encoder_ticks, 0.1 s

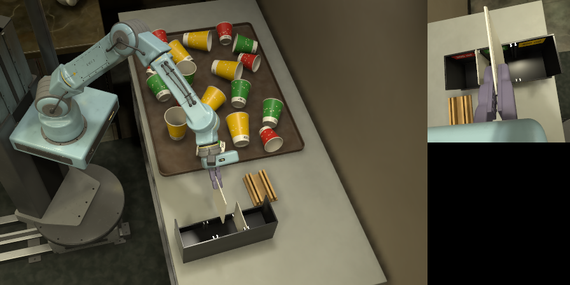R joints -21 41 -45 89 -29 27 -121, 694 -188 1093, 45 -64 -62, -82 -57 0, 3. Torso joints 524. Base. Camera 831 -904 2335, -12 56 -82, 96 29 5
1809,2510,1535,3056,1715,2360,675,3,524,0,0,2048

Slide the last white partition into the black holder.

1827,2505,1529,3094,1715,2304,693,0,524,0,0,2048
